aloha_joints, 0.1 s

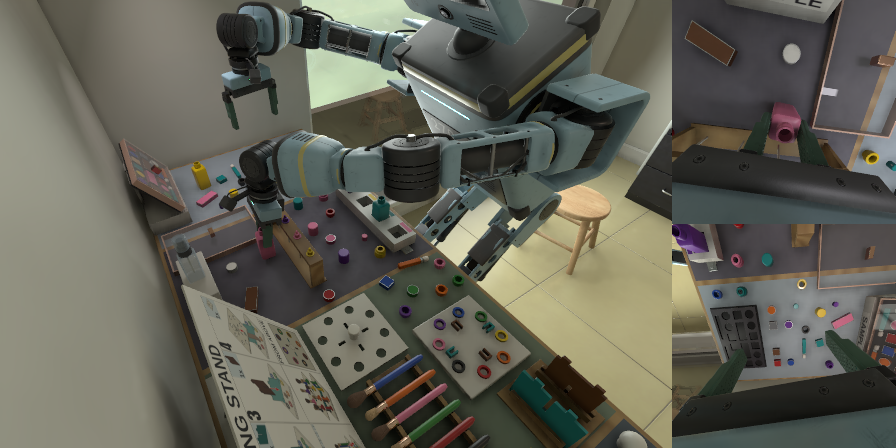R joints 135 49 -87 91 99 -102 -61, 549 -298 235, 0 0 -100, 97 25 0, 110. L joints 123 -4 -106 51 -86 74 -123, 638 -29 61, 15 0 -99, 2 -100 0, 35. Torso joints 345. Base. Camera 728 602 666, -30 -67 -68, -90 43 -3
[2.153, -0.073, -1.845, 0.896, -1.499, 1.289, -2.145, 0.32, 2.349, 0.847, -1.527, 1.580, 1.734, -1.785, -1.068, 1.00, 0.345, 0.000, 0.000, 0.000]

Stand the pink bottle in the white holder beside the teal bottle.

[2.162, -0.071, -1.840, 0.900, -1.495, 1.297, -2.145, 0.27, 2.349, 0.847, -1.527, 1.580, 1.734, -1.785, -1.067, 1.00, 0.345, 0.000, 0.000, 0.000]
